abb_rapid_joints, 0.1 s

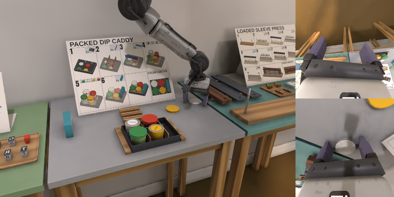R joints -25 14 -71 72 -24 -53 -69, -99 -53 814, 0 0 -100, -43 -90 0, 72. L joints 17 22 -36 97 28 -97 36, 440 179 1056, 0 0 -100, 0 -100 0, 94. Torso joints 687. Base. Camera 760 -262 1231, -91 1 -42, 1 100 -1
T_ROB_R: MoveAbsJ [-24.8,14.1,-71.0,72.1,-23.9,-53.2,-69.3], vmax, fine, tool0;
T_ROB_R: g_MoveTo 72.3;
T_ROB_L: MoveAbsJ [17.1,22.4,-36.1,96.8,28.1,-97.4,36.3], vmax, fine, tool0;
T_ROB_L: g_MoveTo 94.0;
Set_torso [687.4];
Set_base [0.0,0.0,0.0];

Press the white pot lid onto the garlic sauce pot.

T_ROB_R: MoveAbsJ [-24.8,14.1,-71.0,72.0,-23.9,-53.1,-69.3], vmax, fine, tool0;
T_ROB_R: g_MoveTo 34.4;
Set_base [0.0,0.1,0.0];
